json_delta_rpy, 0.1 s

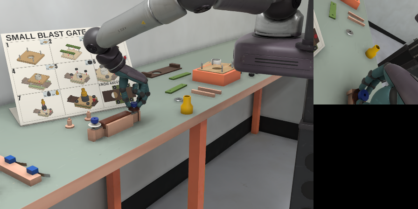R 446 186 64, 0 0 -100, -63 -78 0, 16, tips 16 30 124, 24 62 125, 6 62 125, -10 43 56, -22 42 51. Base. Camera -133 1173 448, 43 -84 -32, -89 -45 0

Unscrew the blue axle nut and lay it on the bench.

{"arm": {"position": {"x": -0.4, "y": -0.2, "z": -0.4}, "rotation": {"roll": -0.1, "pitch": 0.0, "yaw": -11.3}, "grip": 0.27, "thumb": {"thumb_x": -0.5, "thumb_y": -2.9, "thumb_z": 0.1}, "index": {"index_x": -0.2, "index_y": 2.6, "index_z": 0.1}, "middle": {"middle_x": 0.0, "middle_y": 2.8, "middle_z": 0.1}, "ring": {"ring_x": 0.0, "ring_y": -1.1, "ring_z": 2.1}, "little": {"little_x": 0.3, "little_y": -1.0, "little_z": 1.0}}}
